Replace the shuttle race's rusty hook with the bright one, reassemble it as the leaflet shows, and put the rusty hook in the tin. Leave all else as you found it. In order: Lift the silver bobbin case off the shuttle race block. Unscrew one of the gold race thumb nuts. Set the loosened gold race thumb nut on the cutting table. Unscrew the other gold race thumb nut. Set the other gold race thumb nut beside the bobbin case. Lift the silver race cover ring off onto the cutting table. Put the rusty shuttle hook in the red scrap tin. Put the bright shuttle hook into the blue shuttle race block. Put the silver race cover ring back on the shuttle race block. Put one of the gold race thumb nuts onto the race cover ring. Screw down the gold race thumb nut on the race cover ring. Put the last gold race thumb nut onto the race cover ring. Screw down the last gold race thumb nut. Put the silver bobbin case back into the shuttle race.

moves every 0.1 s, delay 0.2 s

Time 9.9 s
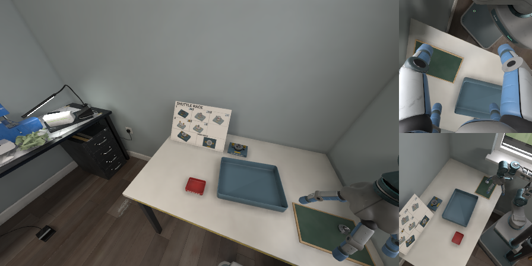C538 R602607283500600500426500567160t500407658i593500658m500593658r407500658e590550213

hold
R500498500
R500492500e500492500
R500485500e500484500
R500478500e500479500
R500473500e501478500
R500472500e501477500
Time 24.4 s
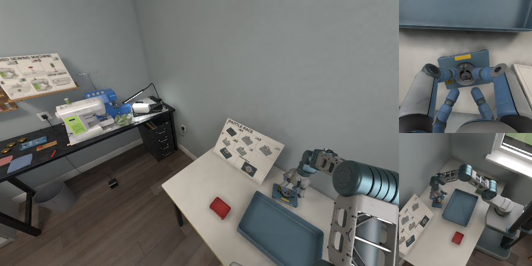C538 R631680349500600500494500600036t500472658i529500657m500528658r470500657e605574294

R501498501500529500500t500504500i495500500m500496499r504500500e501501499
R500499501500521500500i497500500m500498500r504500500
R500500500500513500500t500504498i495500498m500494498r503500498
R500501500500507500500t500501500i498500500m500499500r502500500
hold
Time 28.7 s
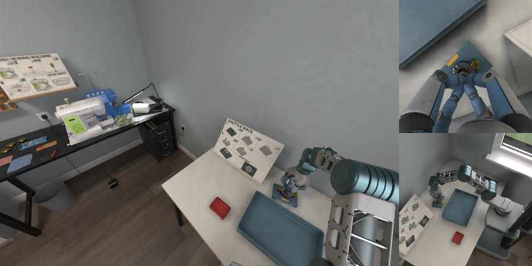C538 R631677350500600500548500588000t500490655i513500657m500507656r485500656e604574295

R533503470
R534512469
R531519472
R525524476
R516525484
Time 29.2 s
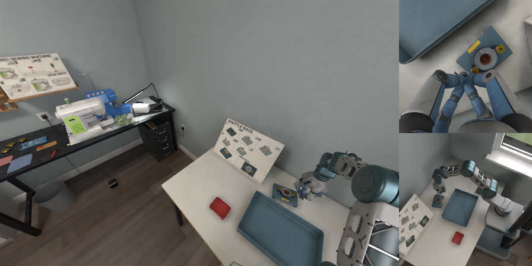C538 R644675338500600500547500588000t500490655i513500657m500507656r485500656e611571287

R509524492
R504520497
R501516499
R500513500
R500510500
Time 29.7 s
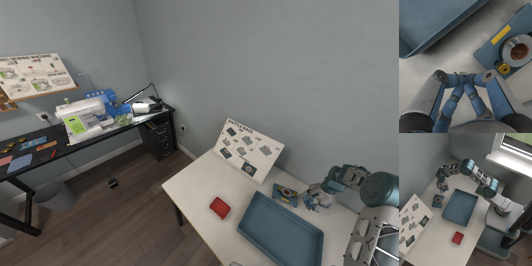C538 R652688330500600500548500588000t500490655i513500657m500507656r485500656e618577286

R500507500
R500503500
hold
R500501500t500505497i482501490m500485490r516501491
hold
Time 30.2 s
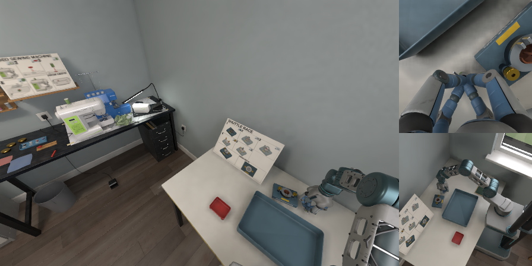C538 R652693330500600500548500588000t500490655i513500657m500507656r485500656e619579288

R500500500
hold
Rt500503499i491501495m500492495r508501496
R500498500t500501500i499500500m500500501r500500501
Rt500498500i502500500m500502500r498500500
Rt500496500i504500500m500504500r496500500
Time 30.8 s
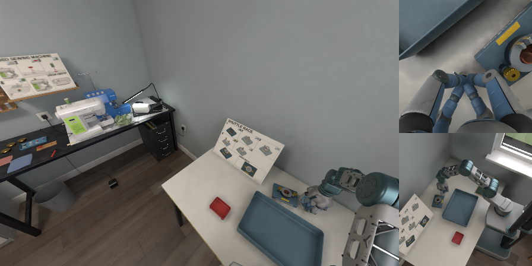C538 R652693330500600500548500588000t500490655i514500657m500507656r485500656e620579288

Rt500495499i504500499m500504499r496500499
Rt500497500
Rt500497501i502500500m500508500r499500500
Rt500497502i502500501m500508501r500500501
Rt500496502r500500501
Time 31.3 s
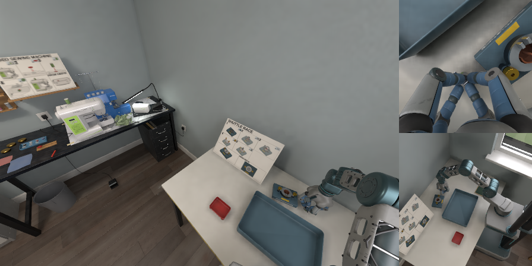C538 R652692330500600500548500588008t500485655i518500656m500512656r481500656e619579288

Rm500504501r499500501
hold
Rt500498501i501500500
hold
R500499500
R500498500
R500496500t500498500i502500500m500503500r498500500
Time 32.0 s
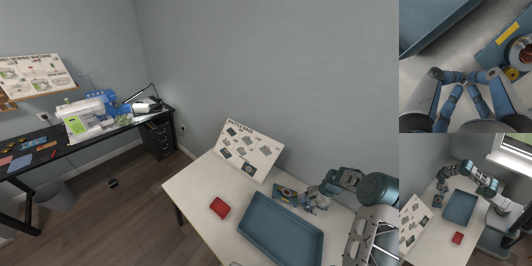C538 R652692330500600500548500588021t500480657i520500657m500520657r480500657e619579288

R500492500
R499489500500503500500r498500500
R498487501500510500500
R497486503500519500500
R495486506500529500500
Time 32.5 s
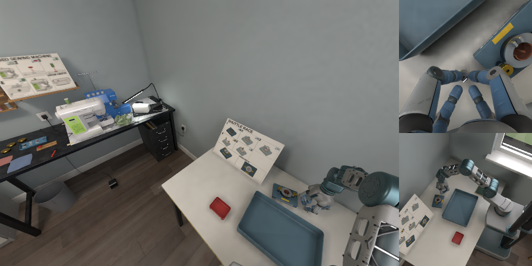C538 R652689330500600500551500586026t500478657i522500657m500522657r478500657e619577287

R493488507500537500500
R492490508500542500500
R492491508500545500500
R492492509500547500500
R492493509500548500500
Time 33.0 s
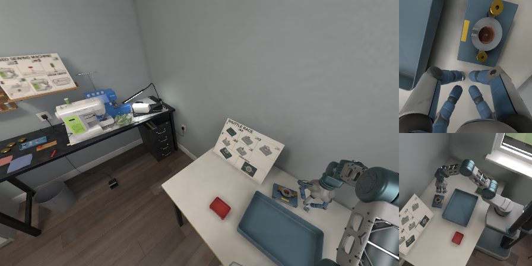C538 R649682334500600500591500541026t500478657i522500657m500523657r478500657e615574288

R492494509500548500500
R492495508500548500500
R491496508500548500500
R491497509500548500500
R492497509500548500500
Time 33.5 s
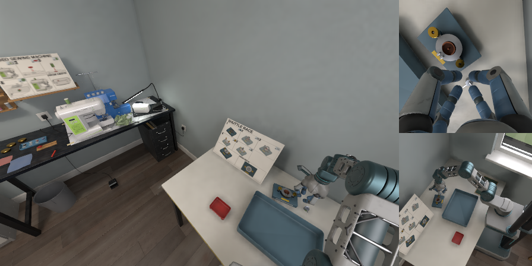C538 R645679338500600500590500456026t500478657i522500657m500523657r478500657e610572291

R492498508500547500500
R493500508500544500500
R493502507500540500500
R494504506500533500500
R496505505500526499500
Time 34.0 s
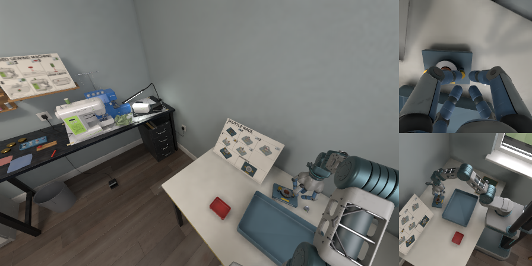C538 R641678343500600500527500404026t500478657i522500657m500523657r478500657e605572295

R497505503500516499500
R499505501500508500500
R499503500500503500500
hold
hold
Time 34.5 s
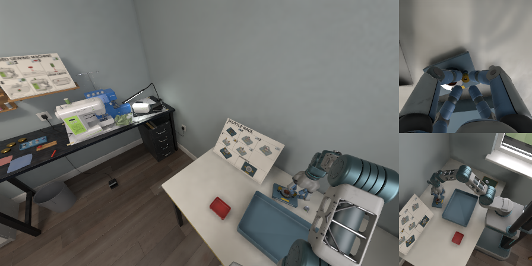C538 R639681344500600500493500400026t500478657i522500657m500523657r478500657e603573298

R500500500
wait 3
R501501500
R501503500
R501507500
R501509500
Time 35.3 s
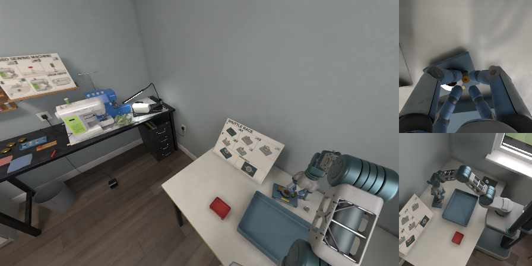C538 R639681344500600500493500400026t500478657i522500657m500523657r478500657e603574298

R500508500
R500505500t500505500i495500500m500495500r505500500
hold
Rt500505500
R500500500t500505500i495500500m500495500r505500500
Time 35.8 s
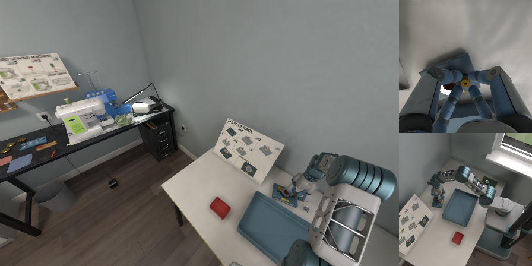C538 R639684344500600500493500400025t500478658i522500657m500522657r478500657e604575299

Rt500505500i495500500m500495500r502500500
Rt500501500i495500500m500499500r500500499
Rt500504498i494500497m500494497r507500497
Rt500508495i489500493m500488493r513500493
R500500500500496500500t500509495i488500493m500487493r515500493
R500500500500475500500i488500493r513500493
R500500500500453500500r513500494e507499495
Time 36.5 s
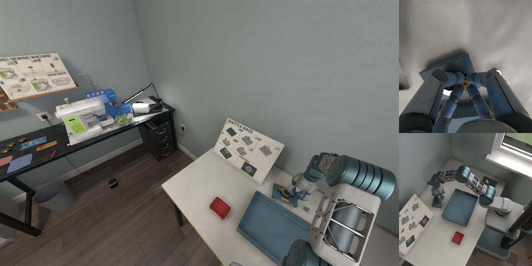C538 R639685344500600500493500400013t500484658i516500658m500517657r483500657e604575299

R500499500500441500500i488500493m500487493r513500493
R500499499500439501500t500509495i486500492m500485492r515500492
R500499500500439501500t500510494i484500491m500483491r517500491
R501499500500438500500t500511494i483500491m500483490
R501499500501438500500r517500491
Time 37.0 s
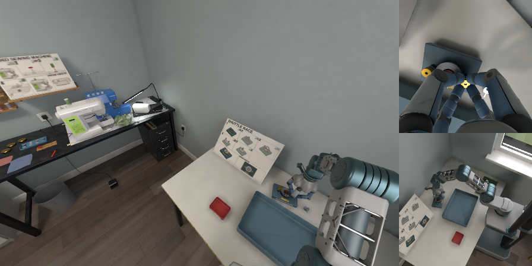C538 R639685344500600500566500425012t500485657i515500657m500516657r484500657e607576297

R501499500500439500500
R501499500500439500500
R501499500500439500500
R501499500500438500500
R501499500500438500500
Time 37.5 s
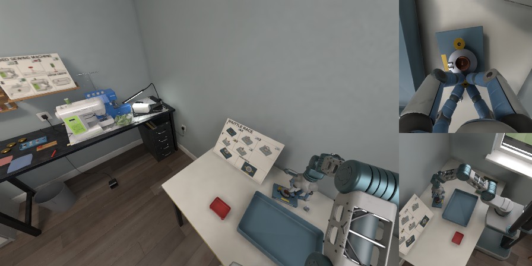C538 R639685344500600500596500527012t500485657i515500657m500516657r484500657e609576295

R501499500500439500500
R501499500500439500500
R501499501500439500500
R501499501500439500500
R501499501500438500500
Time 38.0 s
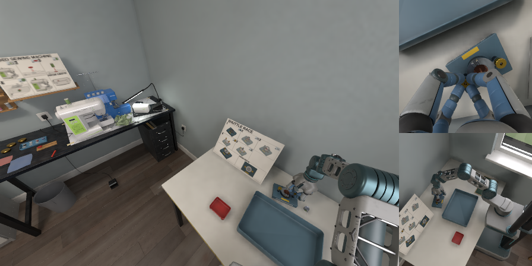C538 R639685344500600500517500599012t500485657i515500657m500516657r484500657e610577293

R501499501500438500500
R500499501500439500500
R500499501501439500500
R500499501501438500500
R500499501500438500500e502505494
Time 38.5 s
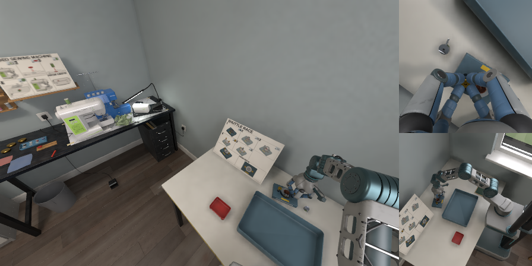C538 R639685344500600500419500558012t500485657i515500657m500516657r484500657e612579292

R500499501500438499500
R500499500501443500500t500508496i487500493m500487493r513500493
R500499500500464500500t500503499i496500498m500495498r504500498
R500499500500486500500t500499500i501500500m500501500r499500500
Rt500497500i503500500m500503500r497500500
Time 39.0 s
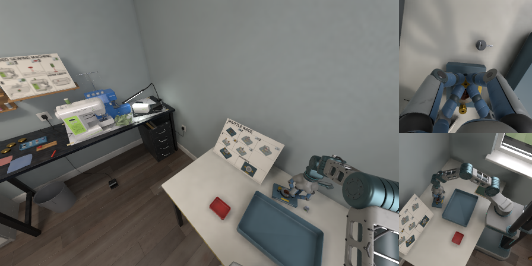C538 R639685344500600500411500453012t500485657i515500657m500516657r484500657e613581289

Rt500495500i504500500m500504500r496500500
R500500500
Ri503500500
Rt500498500r498500500
Ri502500500m500501500
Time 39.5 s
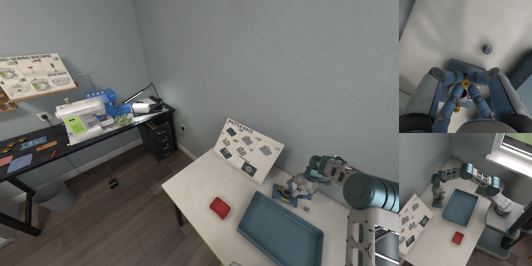C538 R639684344500600500418500443021t500480657i519500657m500520657r480500657e613581289

Rm500501500
Rt500499500
Rm500501500
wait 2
R500497500500525500500
R500494500500550500500
R500495500500560500500
R500498500500561500500
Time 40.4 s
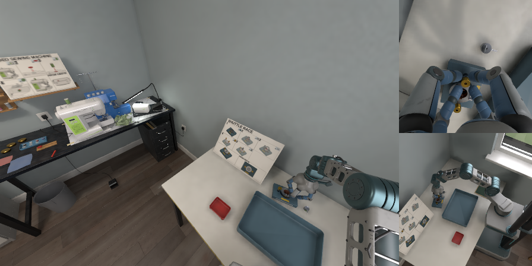C538 R639684344500600500411500454026t500478657i522500657m500522657r478500657e613580289

R500500500500562500500
R500500500500562500500
R500500500500561500500
R500500500500561501500
R500500500500561501500
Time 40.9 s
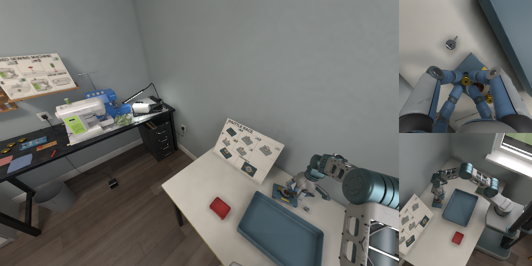C538 R639683344500600500420500560026t500478657i522500657m500522657r478500657e611578291

R500500499500562500500
R500500500500562500500
R500500500500561500500e499500502
R500500500500561500500
R501499499500562500500
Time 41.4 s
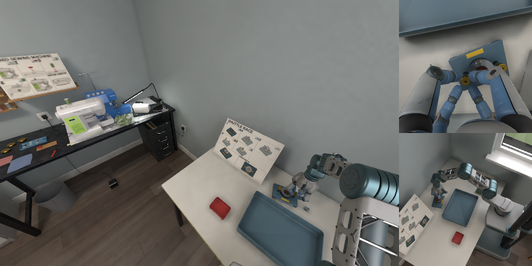C538 R639683344500600500519500598026t500478657i522500657m500522657r478500657e610576293

R500499500500561501500
R500500500500561500500
R500500500500561500500
R499500500500561500500
R500500500500562500500
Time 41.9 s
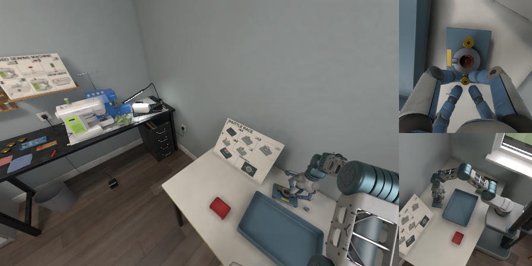C538 R639683344500600500597500526026t500478657i522500657m500522657r478500657e609575295

R500500500500562500500
R500501500500561500500
R500503500500561500500
R500504500500562500500
R500504500500557499500t500504500i496500500m500496500r504500500
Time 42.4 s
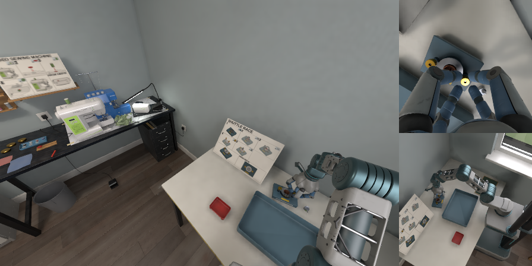C538 R639683344500600500565500424026t500478657i522500657m500522657r478500657e606575297

R500502500500536499500
R500500500500514500500t500504500i496500500m500496500r504500500
Rt500504500i495500500m500495500r504500500
Rt500504500i495500500m500495500r504500500
Rt500504500m500495500r504500500
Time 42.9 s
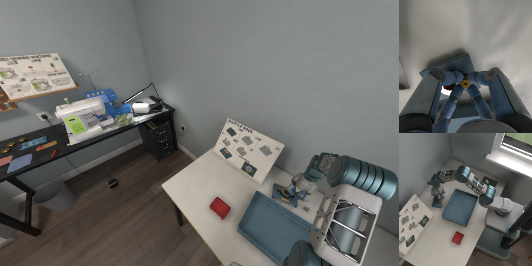C538 R639684344500600500493500400019t500481657i519500657m500519657r481500657e605575299

Rt500502499i497500498m500496498r504500498
Rt500506496i490500494m500489494r510500494
R500501500t500510494i483500490m500483490r517500490
Rt500511494i482500490m500482489r518500490
R500500500500496500500i483500491r517500491
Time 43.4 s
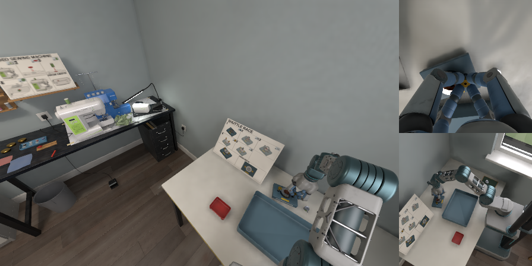C538 R639684344500600500493500400013t500484657i516500657m500516658r484500657e605575298

R500500500500475500500i484500491m500483490
R500499500500452500500m500483491
R500499500500441500500
R500499500500439500500
R500499500500439500500
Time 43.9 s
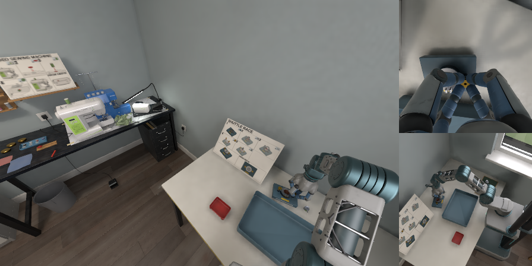C538 R639684344500600500538500408012t500484656i515500657m500516657r484500657e605575298

R500500500500438500500
R500500500500438500500
R501499500500439500500
R501499500500439501500e508503493
R501499500500438501500
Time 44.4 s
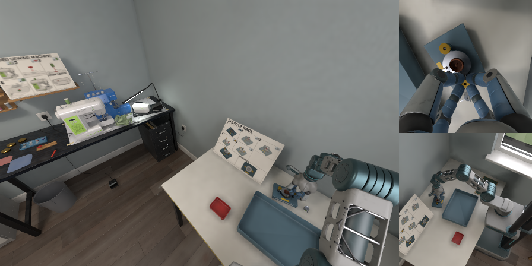C538 R639684344501600500600499494012t500484656i515500657m500516657r484500657e607575297

R501500500500438500500
R501500500500439500500
R501499500500439500500
R501499500500439500500
R501499500500439500500
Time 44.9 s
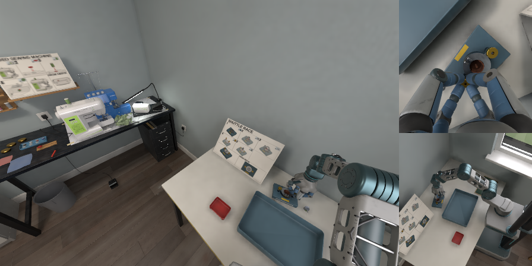C538 R639684344500600500548500587012t500484656i515500657m500516657r484500657e610577294

R501499500500438500500
R501500500500438500500
R501500500500439500500
R501499500500439500500
R500499500500438500500
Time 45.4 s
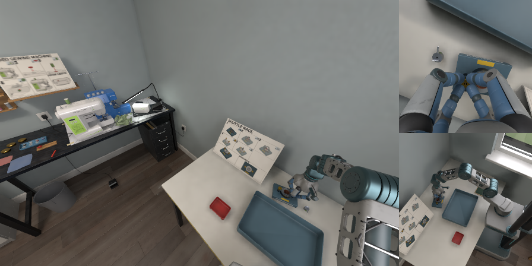C538 R639684344500600500442500581012t500484656i515500657m500516657r484500657e611578292

R500500500500438500500
R500500500500439500500
R500499500501439500500
R500499500501442500500t500507496i487500493m500487493r513500493
R500500500500463500500t500502499i496500498m500496498r504500498
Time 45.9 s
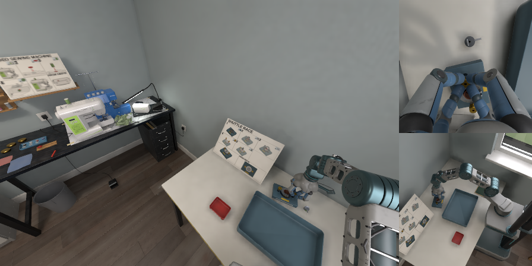C538 R639684344500600500401500483012t500484656i515500657m500516657r484500657e612580290

R500500500500486500500t500499500i501500500m500501500r499500500
Rt500497500i503500500m500503500r497500500
Rt500496500i504500500m500504500r496500500
R500500500
Ri503500500m500503500
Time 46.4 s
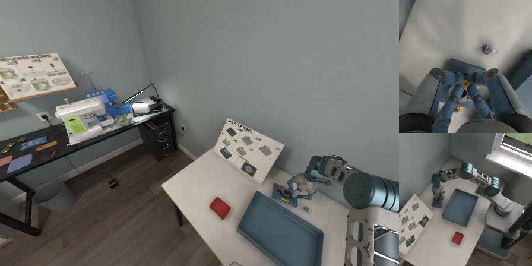C538 R639684344500600500418500443017t500482657i518500657m500518657r482500657e613580289

Rt500498500i502500500r498500500
Rt500498501i502500500
Rm500501500
Rr499500500
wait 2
R500497500500525500500
R500495500500550500500e499497499
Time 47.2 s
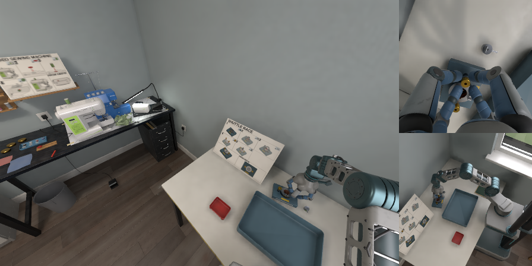C538 R639684344500600500418500443025t500478658i522500657m500522657r478500657e613580289

R500496500500561500500
R500498500500561500500
R500500500500561500500
R500500500499562500500
R500500500500562500500
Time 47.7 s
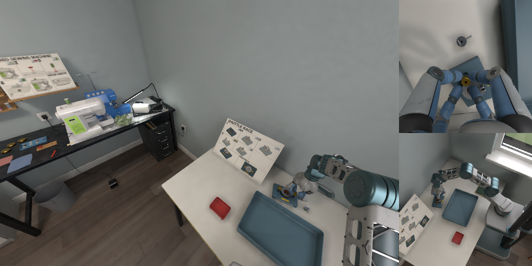C538 R639683344500600501404500529025t500478658i522500657m500522657r478500657e612579290

R500500500500561500500
R500500500500561500500
R500499500500562501500
R500500500500562501500
R500500500500561500500
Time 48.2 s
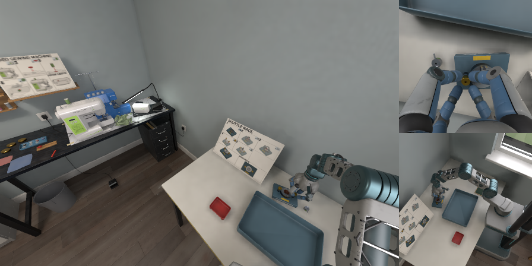C538 R639683344500600500485500599025t500478658i522500657m500522657r478500657e611577292

R500500500500561500500
R500500500500561500500
R500500500500561500500
R500500500500562500500
R500499500500562500500
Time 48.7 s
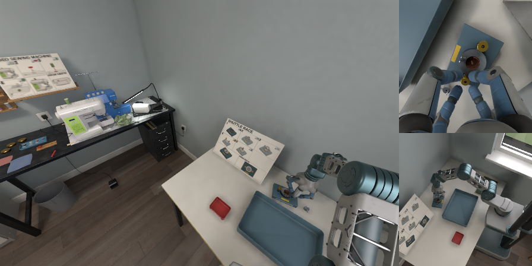C538 R639683344500600500583500556025t500478658i522500657m500522657r478500657e609576294

R500499500500561500500e498499501
R500500500500561500500
R501501499500561500500
R500501500500561500500
R499502500500562500500
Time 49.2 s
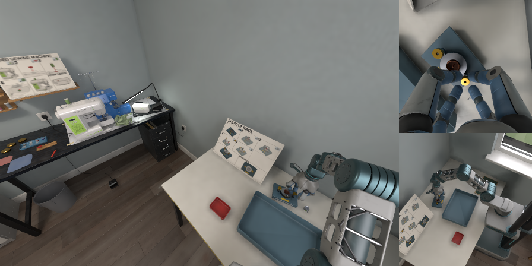C538 R639683344500600500586500450025t500478658i522500657m500522657r478500657e607575296

R500503500500562500500
R500504500500557500500t500505500i496500500m500495500r504500500
R500502500500536500500
R500500500500514499500t500505500
Rt500505500i496500500m500495500r504500500
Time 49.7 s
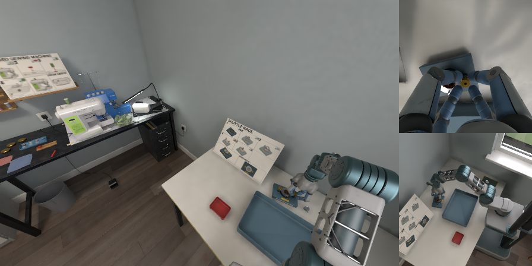C538 R639684344499600500498500400022t500480658i521500657m500521657r479500657e605575298

Rt500505500i496500500m500495500r504500500
Rt500501500m500499500r499500500
Rt500502499i499500500m500497499r502500499
Rt500507496i493500496m500490495r509500496
Rt500511494i487500492m500484491r516500492
Rt500510495i488500494m500486493r513500494
R500500500500496500500
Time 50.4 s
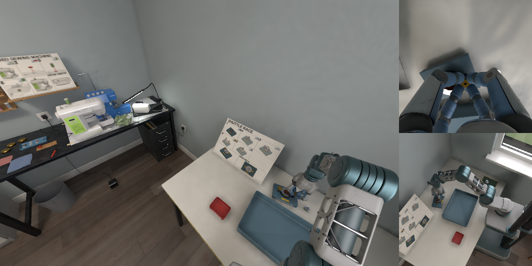C538 R639684344500600500493500400013t500484658i516500657m500517658r483500657e605575298

R500500500500475500500
R500500500500452500500
R500500499500441500500i488500494m500485493r513500494
R500500499500439500500t500511495i487500493m500484492r515500493
R500500499500439500500t500512494i485500492m500482490r516500491
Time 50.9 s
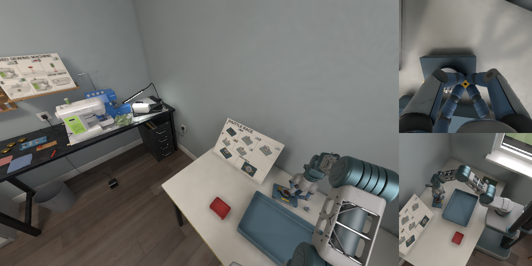C538 R639684344500600500538500408012t500485657i515500657m500516658r483500657e605575298

R500500500500438500500i484500491m500481490r517500491
R501500500499438500500
R501500500499439500500
R501500500500439500500
R501500500500439501500
